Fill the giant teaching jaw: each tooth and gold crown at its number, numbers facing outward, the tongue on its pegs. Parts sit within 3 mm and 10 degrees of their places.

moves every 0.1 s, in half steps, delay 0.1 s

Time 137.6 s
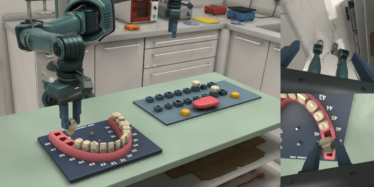C523 R458620461501600500438500422030e415575523 L544606684499600500506500400110e507564748

R500548500502498500500
R500548500
R500538500
R500528500
R500522500
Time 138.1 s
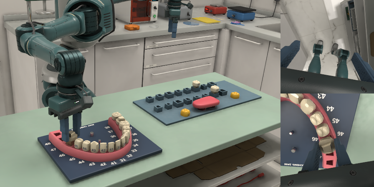C523 R458631461500600501439501421030e415577523 L544606684499600500506500400110e507564748

R500518500
R500512500
R500506500
hold
hold
R500504500500500500510
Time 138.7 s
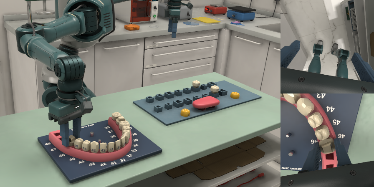C523 R458633461501600501439501421030e415578523 L544606684499600500506500400110e507564748

hold
hold
hold
hold
hold
R500476500500500500503e500500500
